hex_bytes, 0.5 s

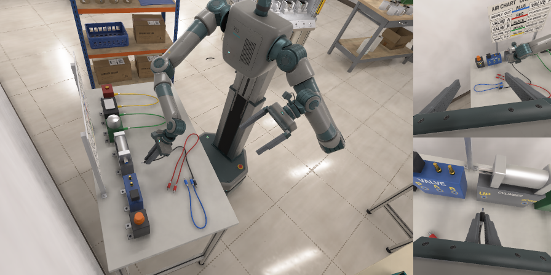R -122 1084 708, -47 86 -19, -38 -1 92, 13. L 296 727 618, -72 60 -34, -35 11 93, 128. Base. Camera 1153, 13 76 63, 99 -16 0

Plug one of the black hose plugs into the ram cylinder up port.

7FB7FE853800800800F33800800800800800800000800800800
